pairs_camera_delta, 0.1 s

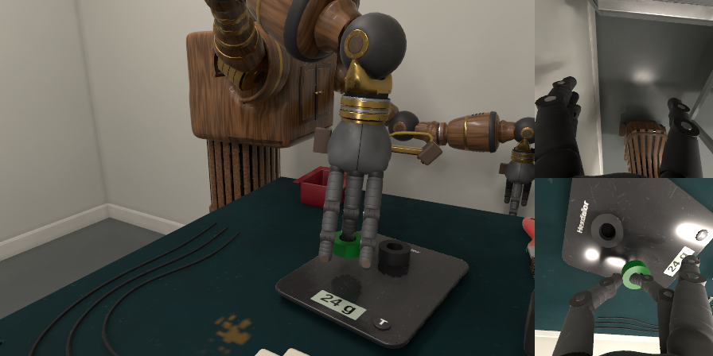R 109 69 542, -7 96 27, -23 25 -94, 6, tips 0 -10 144, 23 88 141, 0 14 146, -23 86 141. L 738 89 1209, 3 95 31, -55 27 -79, 126, tips 0 76 145, 23 -74 147, 0 -74 147, -23 -74 147. Camera 1077, -3 -95 -30

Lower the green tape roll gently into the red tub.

R: position x=-1 y=-25 z=+21 rotation rx=+0.1 ry=+0.0 rz=+0.0 grip=-6 thumb thumb_x=+0 thumb_y=+2 thumb_z=-1 index index_x=+0 index_y=+7 index_z=-5 middle middle_x=+0 middle_y=-4 middle_z=-2 ring ring_x=+0 ring_y=+2 ring_z=-1 | L: position x=+0 y=+0 z=+0
